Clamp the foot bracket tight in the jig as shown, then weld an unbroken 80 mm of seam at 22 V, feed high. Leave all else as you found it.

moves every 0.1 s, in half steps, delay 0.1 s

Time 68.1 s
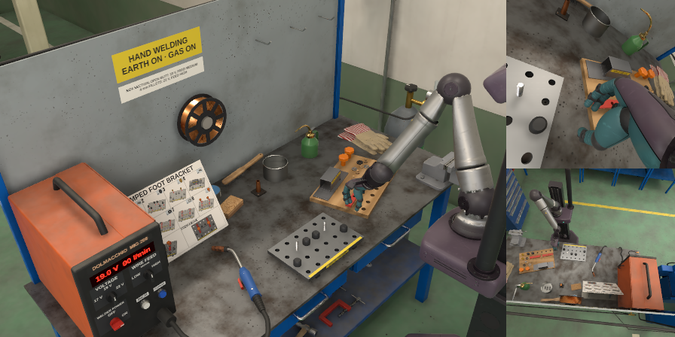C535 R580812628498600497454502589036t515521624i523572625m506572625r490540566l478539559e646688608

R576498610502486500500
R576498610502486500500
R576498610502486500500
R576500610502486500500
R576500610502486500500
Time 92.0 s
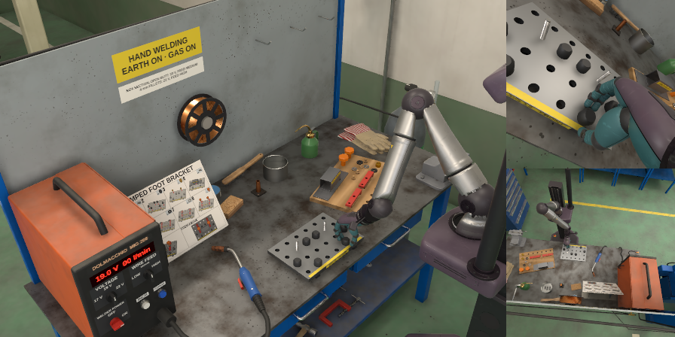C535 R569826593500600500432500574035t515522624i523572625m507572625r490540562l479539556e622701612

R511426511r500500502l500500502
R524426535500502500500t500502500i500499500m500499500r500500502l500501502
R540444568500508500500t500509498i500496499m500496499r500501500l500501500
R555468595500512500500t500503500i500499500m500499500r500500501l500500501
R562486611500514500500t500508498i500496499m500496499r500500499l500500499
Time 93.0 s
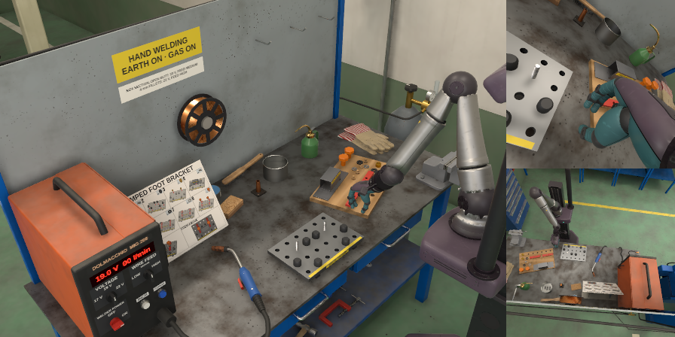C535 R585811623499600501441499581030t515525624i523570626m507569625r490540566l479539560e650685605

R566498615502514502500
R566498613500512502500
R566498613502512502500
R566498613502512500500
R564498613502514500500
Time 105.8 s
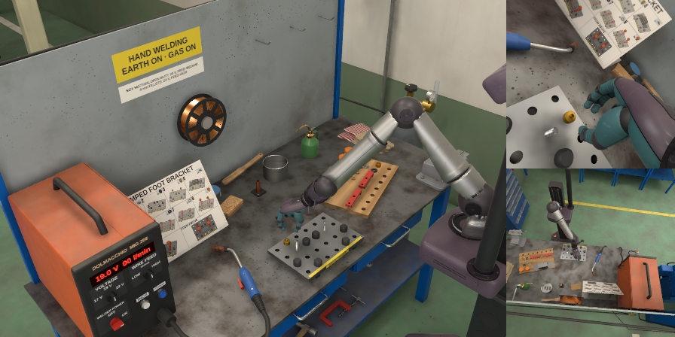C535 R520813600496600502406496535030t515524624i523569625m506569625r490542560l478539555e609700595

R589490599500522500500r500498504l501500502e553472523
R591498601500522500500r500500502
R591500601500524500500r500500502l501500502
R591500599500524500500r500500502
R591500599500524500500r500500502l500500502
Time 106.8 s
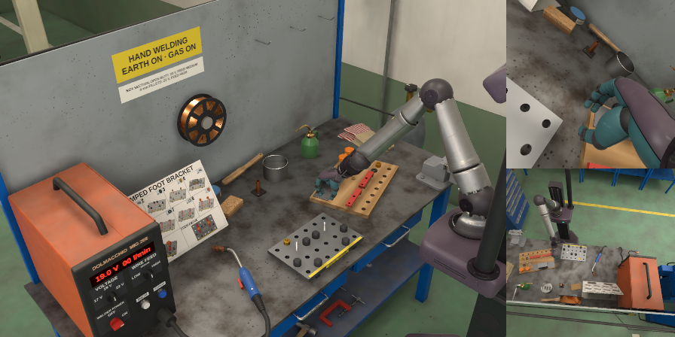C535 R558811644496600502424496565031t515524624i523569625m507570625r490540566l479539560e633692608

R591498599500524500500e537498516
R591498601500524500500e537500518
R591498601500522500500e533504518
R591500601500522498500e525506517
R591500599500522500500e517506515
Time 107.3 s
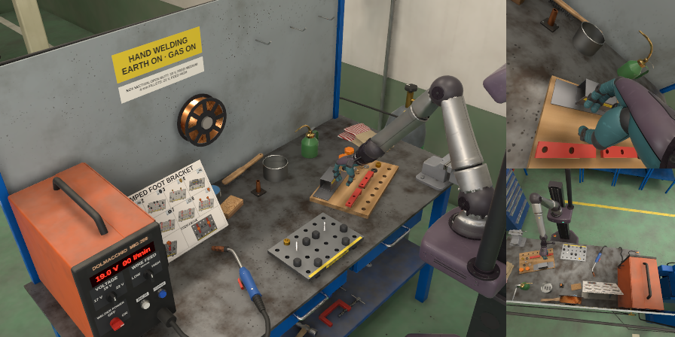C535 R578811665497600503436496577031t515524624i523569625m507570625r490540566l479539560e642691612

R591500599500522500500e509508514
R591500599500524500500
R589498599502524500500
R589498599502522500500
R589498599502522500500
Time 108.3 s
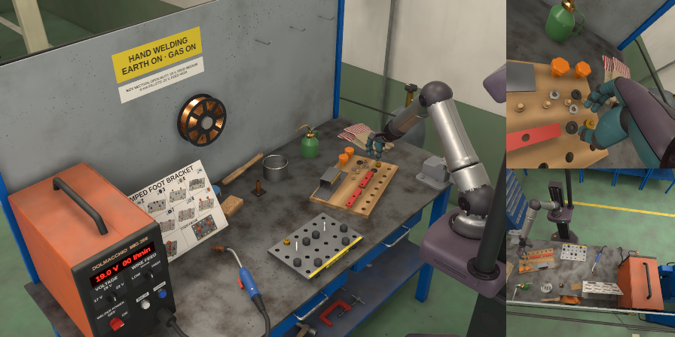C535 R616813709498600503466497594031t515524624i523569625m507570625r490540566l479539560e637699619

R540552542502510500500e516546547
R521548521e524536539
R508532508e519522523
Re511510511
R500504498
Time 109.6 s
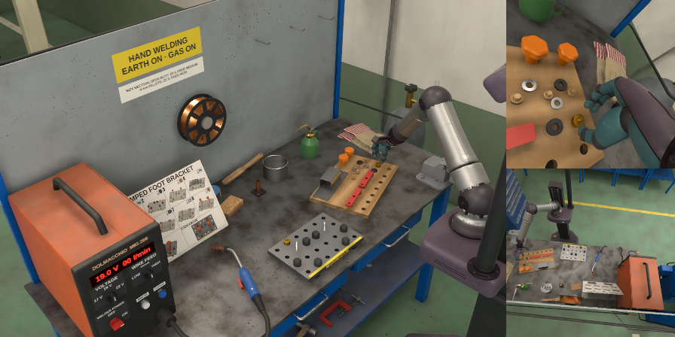C535 R623822717499600504471496596031t515524624i523569625m507570625r490540566l479539560e641708628

hold
R498512498
R498526496
R498536496
R500536498
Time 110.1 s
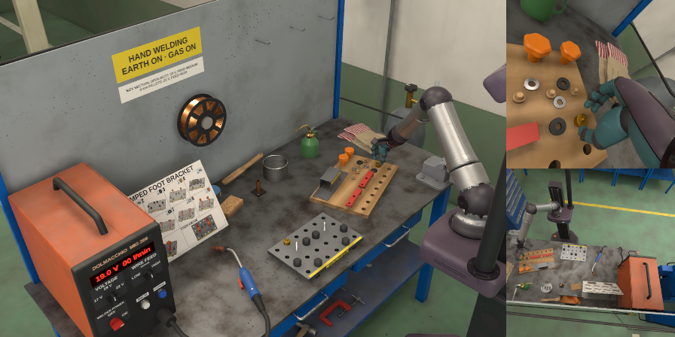C535 R622825717499600504471496596031t515524624i523569625m507570625r490540566l479539560e642709629

R502524498
hold
hold
R502500498t500505501i501496501m500495501
Rt500511501i501490501m500489501
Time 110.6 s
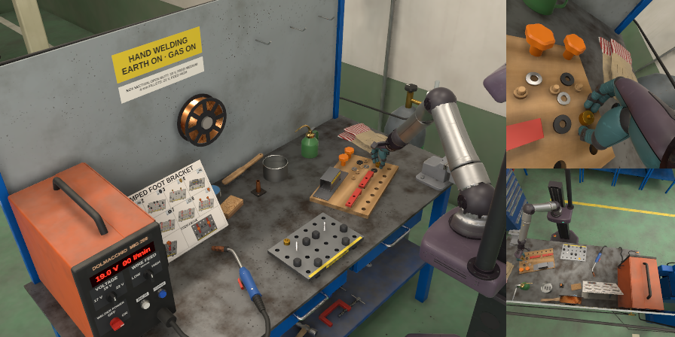C535 R622829717499600504471496596031t515524624i523569625m507569625r490540566l479539560e647712632

Rt500506500i500494500m500495500
Rt501509498i499495499m499495498r500500499l500500499
Rt502517494i498494497m499492496r500500497l501500498
Rt503526490i498489496m499488495l501500497
Rm500488495r500500497
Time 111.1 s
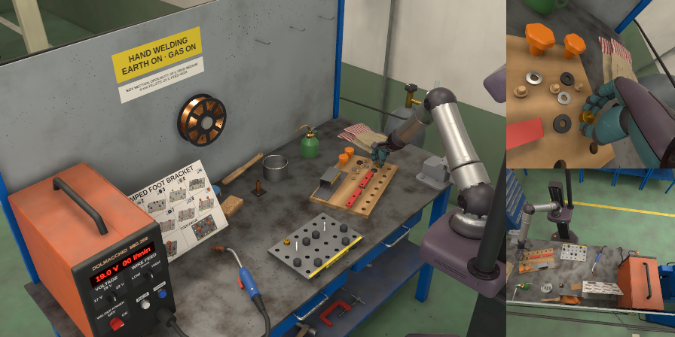C535 R623829717499600504471496596017t515531624i523563625m506563625r490540564l479539558e647712632

Ri499488496m500487494r500500497l501500497
Rr500500497
Rt501523491i498488496r500500497l500500498
R500498498r500500497l500500498
hold
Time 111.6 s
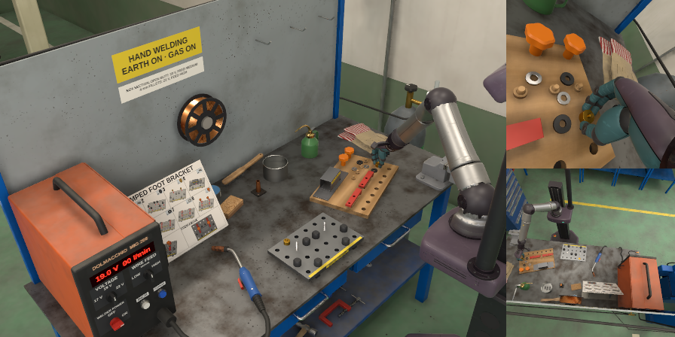C535 R623829717499600504471496596016t515532624i524562625m507563625r490540560l479539554e647712633

Rr500501498l500501498
R500492498
R500478498e473490485
R500460498r499501499l500501499e461480476
R500446496e452474466
R498430494e448466457
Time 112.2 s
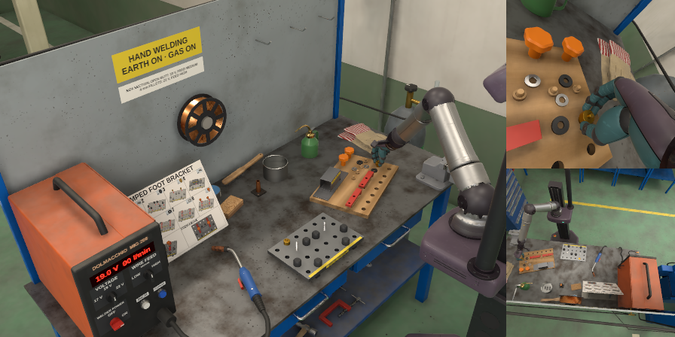C535 R622826717499600504471496596016t515532624i524562625m507563625r490541557l479540552e644710631

R493414486r500501499l500501499e445458445
R476412467500494500500e459450438
R453430438500484500500e485444441
R433458413498474500500r500502499e509446447
R421480400498470500500e522452459
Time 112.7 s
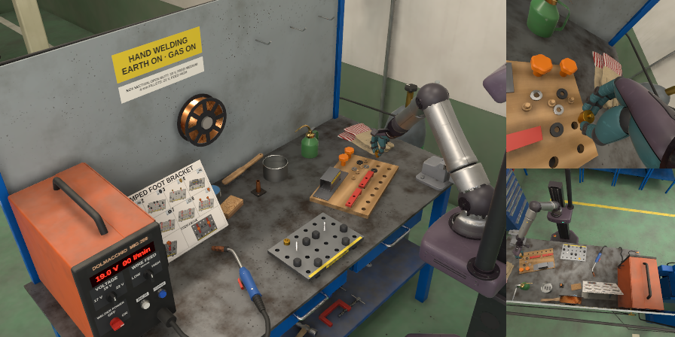C535 R619810712498600504468495595016t515532624i524562625m507563625r490542556l478542551e635700619

R418492394500470500500
R416496392500470500500
R416498392500468500500
R416498394500468500500
R416498394500470500500
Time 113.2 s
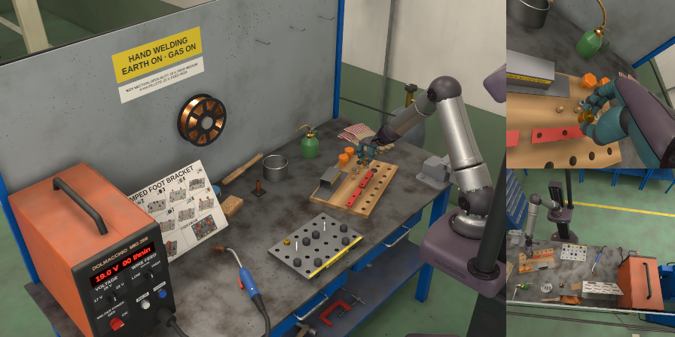C535 R600808690498600504448496585016t515532624i524562625m507563625r490543555l478542551e642691612

R416500394500470500500
R416498392498470500500
R416500392498470500500e504498496
R416498392500470500500e494498494
R418500392500470500500e488502497
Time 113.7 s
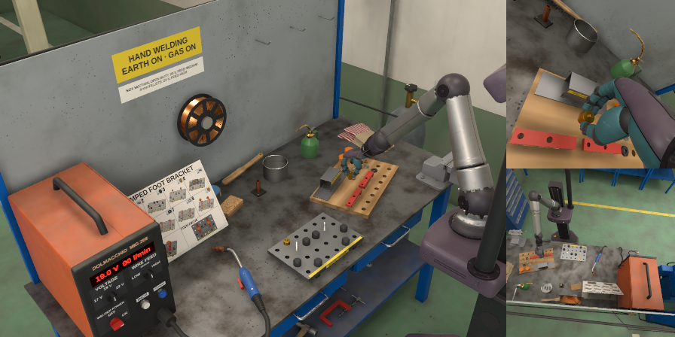C535 R582808667497600503430496571016t515532624i524562625m507563625r490543555l478542551e646689610

R416498394500470502500e476500491
R416498394500470502500e465502488
R416498394498470502500e459502484
R416498392498470500500e453502480
R416502394500470500500e449506483
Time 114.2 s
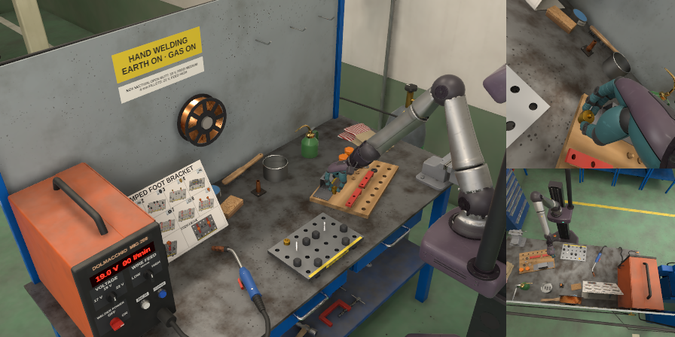C535 R563808644497600502416496553016t515532624i524562625m507563625r490543555l478542551e641689608

R418510396500468500500e445512489
R429528410500470500500e455532520
R446552431500480500500e469558560
R466566456500488502500e482574581
R483562477e492572579
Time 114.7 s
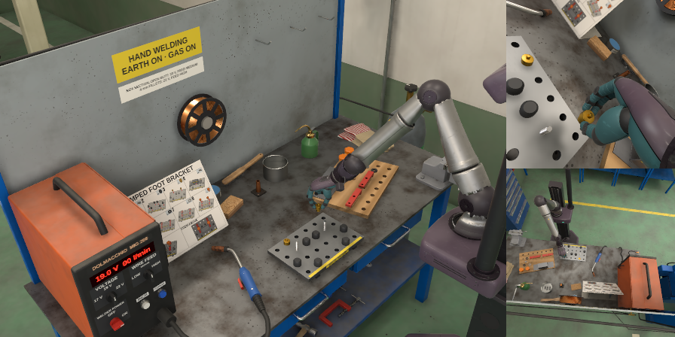C535 R546812624497600502406497534016t515532624i524562625m507563625r490543555l478542551e631694609

R493544490e499554558
Re502532532
hold
hold
hold
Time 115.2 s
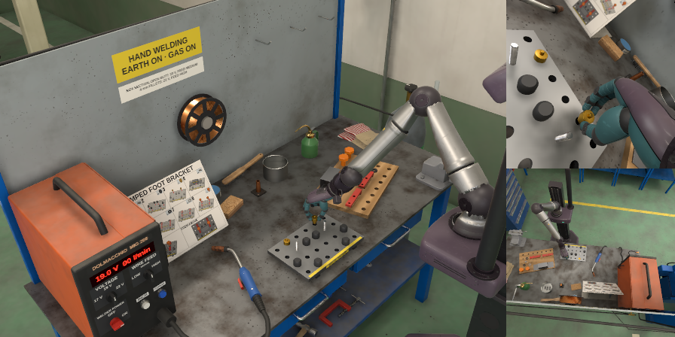C535 R543822621496600501405496532016t515532624i524562625m507563625r490543555l478542551e630704620

hold
hold
R504500502
hold
R504500502
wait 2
R502504500
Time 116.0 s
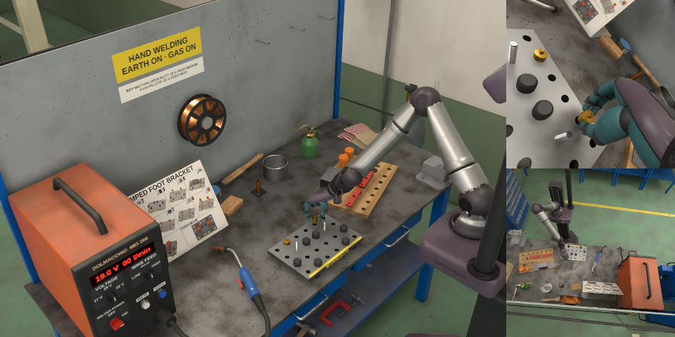C535 R544822621496600501405496532016t515532624i524562625m507563625r490543555l478542551e631704621

R502510500
R502516500
R502520500
R502522498
R502522500
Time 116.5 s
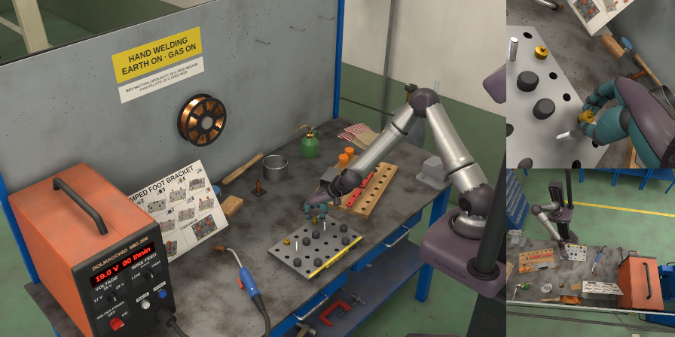C535 R544824621496600501405496532016t515532624i524562625m507563625r490543555l478542551e630707623

R502514500
hold
hold
hold
Rt500512496i499495498m499493497
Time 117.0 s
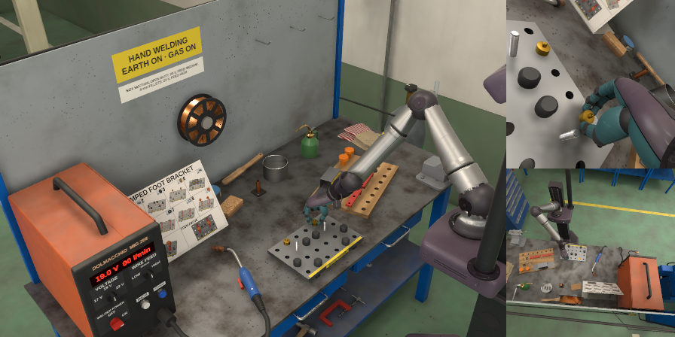C535 R544827621496600501405496532016t515532624i524562625m507563625r490543555l478542551e630710625

Rt500501500i500500501m500499500
Rt500498500i500502500m500502500
Rt500496500i500504500m501504500
Rt500494500i500506499m500506500r500499502l500499501
Rt500493501r500496504l501498505
Rt500493501i500503500r500499505l500499504
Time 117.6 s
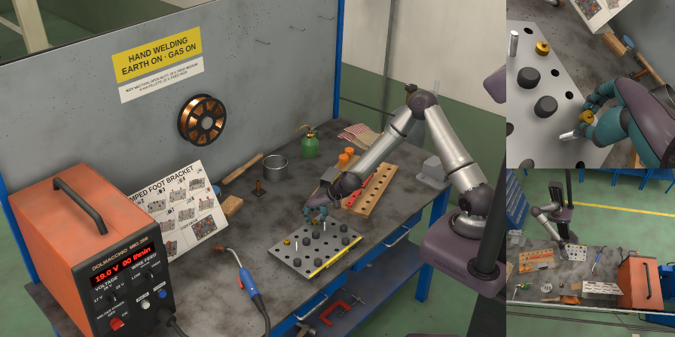C535 R543827621496600501405496532023t515529623i524566625m507567625r490543556l478541551e630710625

Rt500492501r500499503l501498504
R504494498r500501504l501499504
R504474498t500492502r500500504l501500504
R506446500500500500500
R506418504t500501500r500500502
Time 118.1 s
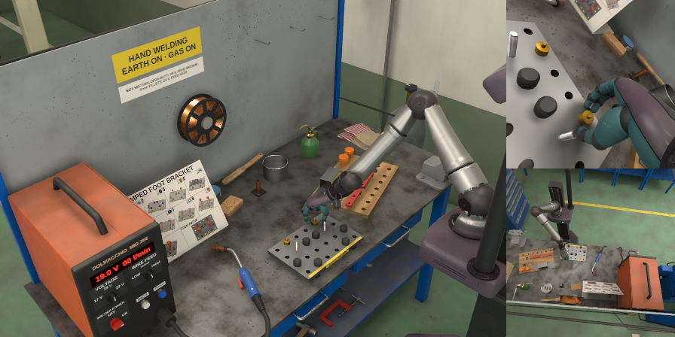C535 R543826621496600501405496532033t515521624i524569625m506570625r490541563l479539558e630709624

R511414525500502500500t500491499i500513500m500513500l500500501
R523428561500506498500t500487499i500517500m500517500r500499501
R533450596498510498500r500499501e469442397
R538468616500512500500e466470430
R544486624500512498500e472496471
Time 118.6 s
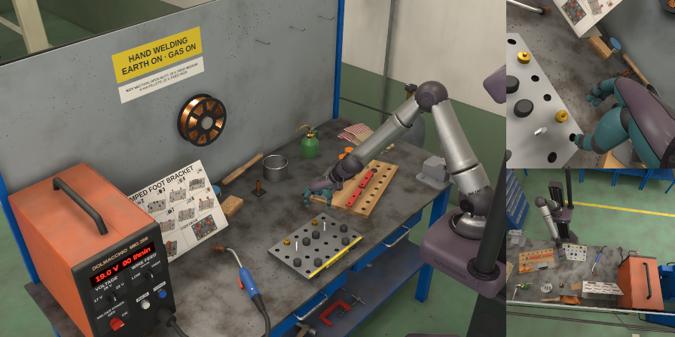C535 R547811630497600501406497535061t515509624i524585625m506585625r490540566l479539560e629692606

R547496626500512498500e478510499
R547498626498512498500e483518515
R547500626500512498500
R547498626500512498500
R547500626500512498500
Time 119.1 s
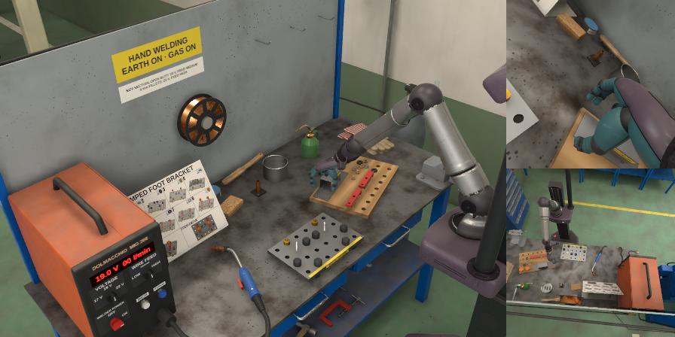C535 R556809657498600500410498543064t515507624i524586625m506586625r490540566l479539560e624694604

R544500620500512498500
R540504610500512498500
R533510588500510498500e494536540
R523518565e500534538
R516520539e504526530
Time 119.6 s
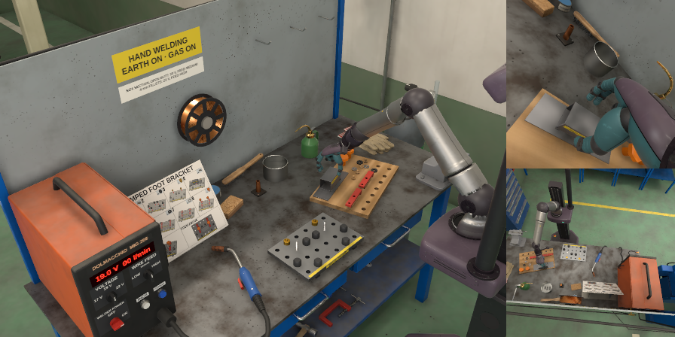C535 R565810682500600500414500550064t515507624i524586625m506586625r490540566l479539560e621701611

Re501516516
R504504506
R502498500
hold
hold
hold
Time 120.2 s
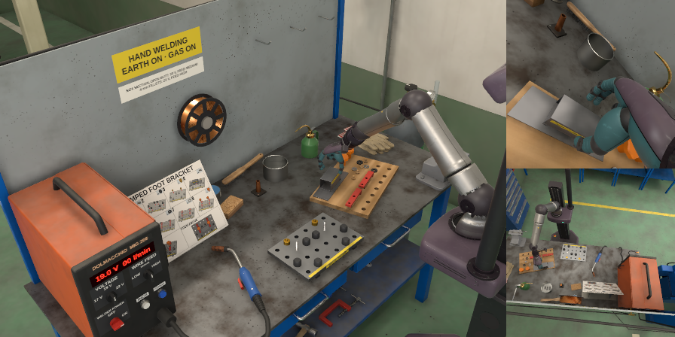C535 R566813687500600500414500551064t515507624i524586625m506586625r490540566l479539560e622704615

hold
R500498498
hold
R500498498
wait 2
R500510498
R500522498
R500530498
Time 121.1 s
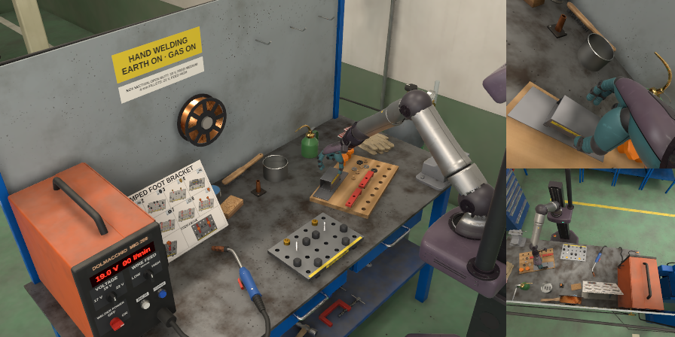C535 R566813687500600500414500551064t515507624i524586625m506586625r490540566l479539560e621704615

R502532500
R502532500
R502530500
R502520498
R502510498
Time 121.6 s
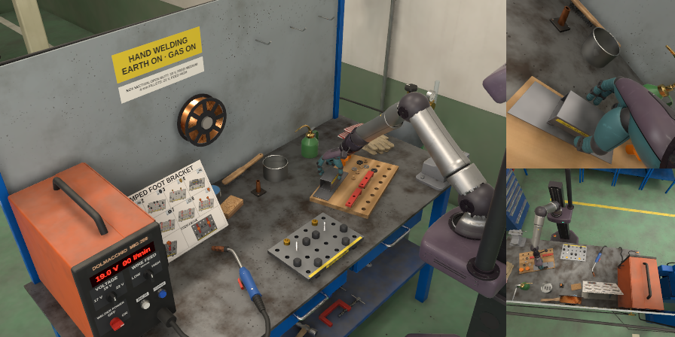C535 R566820687500600500414500551064t515507624i524586625m506586625r490540566l479539560e621708618

hold
Rt500508500i500493500m500494500
R502498500t500514500i500487500m500488500
Rt500513500i500487500m500488500
Rt500504500i499499500m500499500
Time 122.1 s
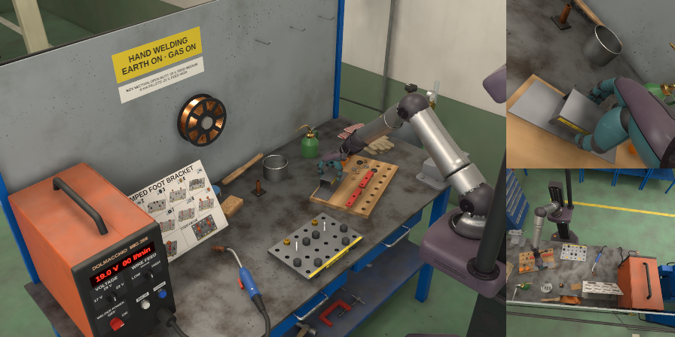C535 R566822687500600500414500551051t515514624i524579625m506580625r490540566l479539560e621709619

Rt501516497i499495499m500496498r500500498l500500498
Rt502529493i498488498m499489496r500500497
Rt503534490i498484497m499485495l501500497
Ri498483497r500500497
Rt503535489i499481496m500483495r500500497l501501498
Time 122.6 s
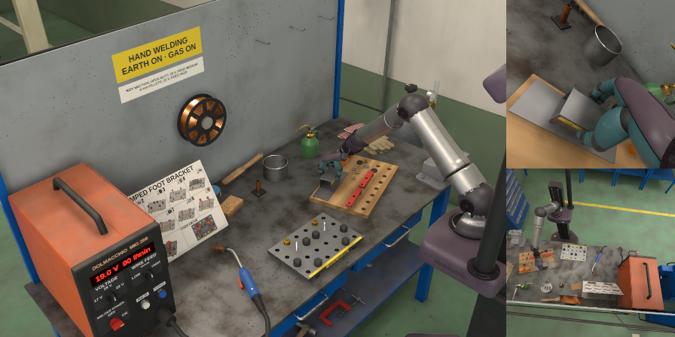C535 R566822687500600500414500551044t515518624i523577625m506577625r490540563l479539557e621709619

Rr500500497l500500498
Rr500500497l500500498
Rt502532491i498482497m499484496l500500498
Rt502530492i498483497m499485496r500501497l500501498
R502492498t501528493i498485498m499487497l500501498
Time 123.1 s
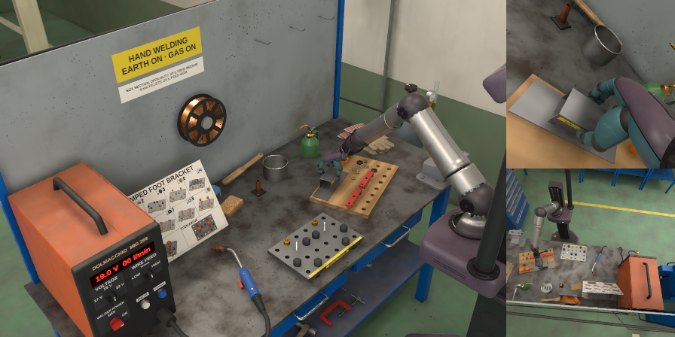C535 R566822687500600500414500552044t515518624i524577625m506577625r491540559l479540554e621709619

R502480498t501526493i499486497m500488497l500501498
R502464500t501525494r499501499
R502442500t501524495i499486498m500488497l500501499
R499424488t502523495i499487498r499501499
R496408468i499488498m499489497r500502499
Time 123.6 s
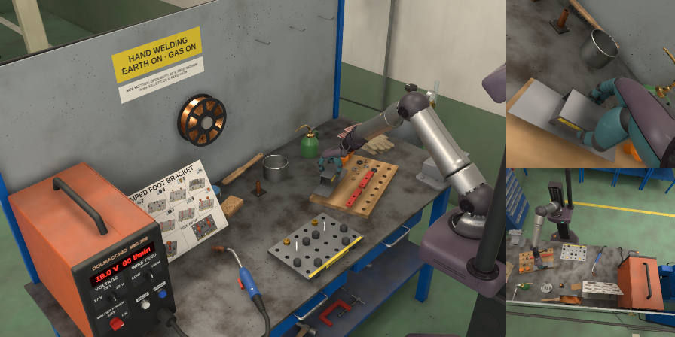C535 R566816687500600500414500551045t514517625i524577626m507577625r490542556l478542551e621707617

R487416437500504500500e505440434
R483440405500508500500e504440426
R478468379500512500500t502525494
R475484367500512500500i499487498m500489497
R475492365500512500500
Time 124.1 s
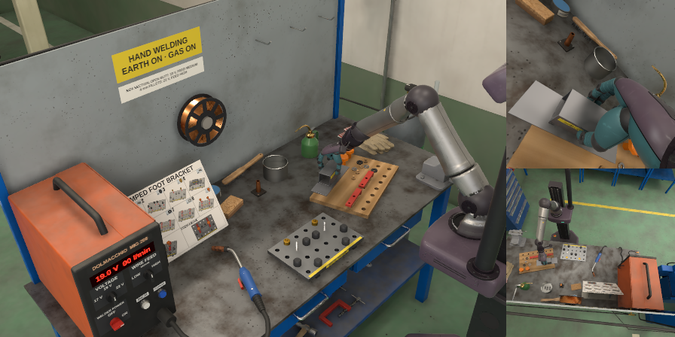C535 R562804670500600500417500556045t515517624i524576626m506577625r490543556l478542551e622694603

R477494365498512500500t502526494
R477496367498512500500
R477494367498512500500
R477496367500510500500t503525494
R477494369500510500500
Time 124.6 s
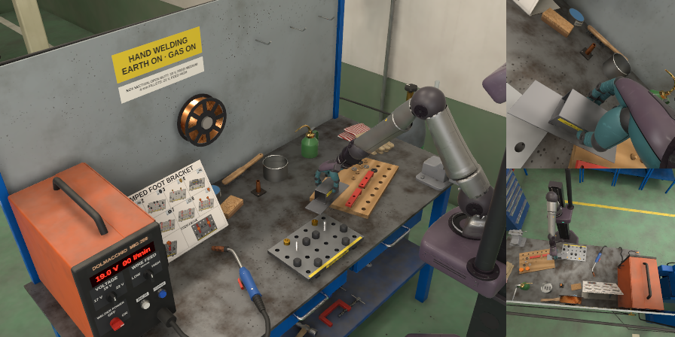C535 R556804640500600499422500563045t515517624i524576626m507577625r490543556l478542551e620687585

R479496373500510500500
R480496379500510500500e467510360
R480496383500510500500e468522347
R480496383500510500500e473536331
R480496381500510500500e483554319
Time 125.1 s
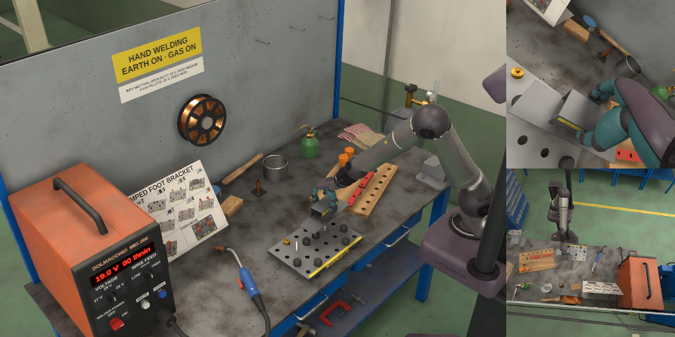C535 R551804614499600499428500569045t515517624i524577626m506577625r490543556l478542551e614686557

R480506387500510500500e487568324
R483518399500510500500e490582340
R488530429e486574387
R494536456e483556435
R499526482e485534473
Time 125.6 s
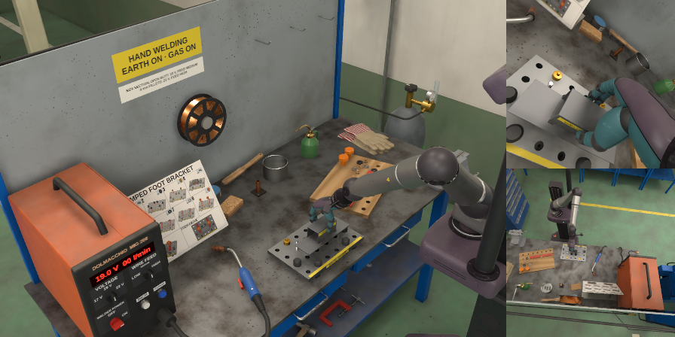C535 R546809592500600499432500574045t515517624i524577626m507577625r490543556l478542551e611699523

hold
hold
hold
hold
hold
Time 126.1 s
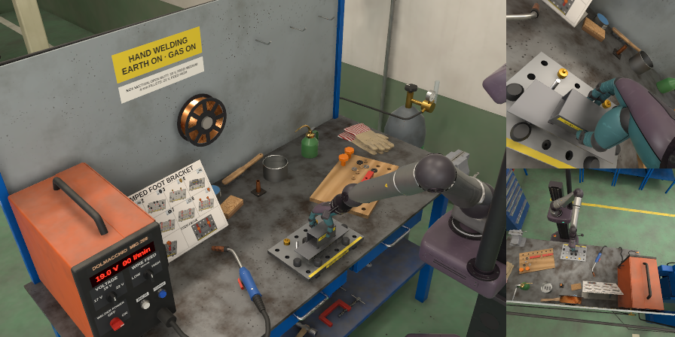C535 R546812591500600499432500574045t515517624i524577626m506577625r490543556l478542551e609703520

R504496502
hold
hold
R504494502
hold
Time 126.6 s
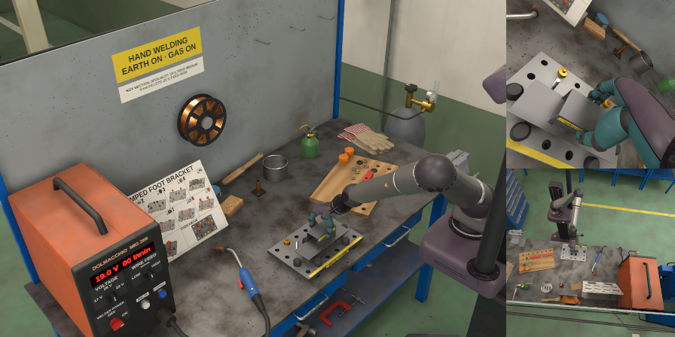C535 R546812591500600499432500574045t515517624i524577626m506577625r490543556l478542551e609703520

hold
R502500502500502500500
R502506500502502500500e491526478
R502512500e489530477
R502516498e487526485
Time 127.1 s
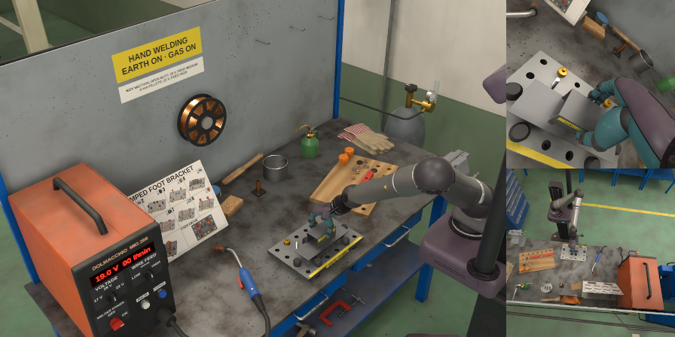C535 R546813591500600500433500574045t515517624i524577626m506577625r490543556l478542551e608704520

R502518500e486516499
R504518502e486508509
R504518502e487504515
R504516502e489500517
R504510500t501524494e493500512
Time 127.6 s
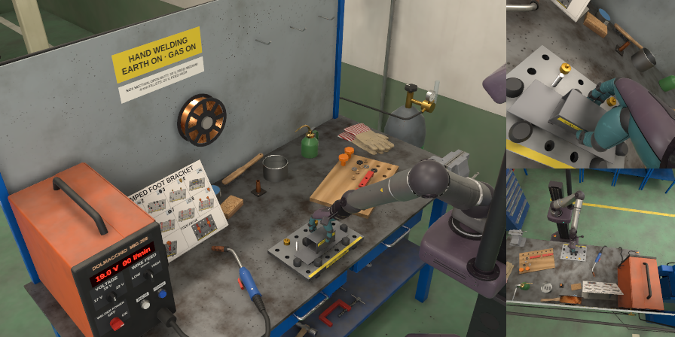C535 R546818591500600500433500574045t515517624i524577626m506577625r490543556l478542551e605707520

Re496502506
Re500502502
Re500504500
Re500504498
Re500504498
Re498504498
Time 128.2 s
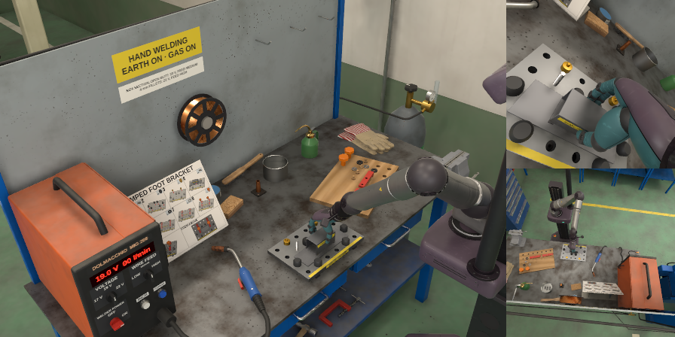C535 R546819591500600500433500574045t515517624i524577626m506577625r490543556l478542551e605707521

Re500504498
R504502500t500513498i499493499m500495499e498504498
Rt500499500i500499500m500499500e498504498
Rt500498500i500502500m500502500e498502498
Rt500496500i500504500m500504500e500502498
Rt500493500i500507500m500508500r500499502l500499501e500502498
Rt500494500r500496503l500500503e500502498
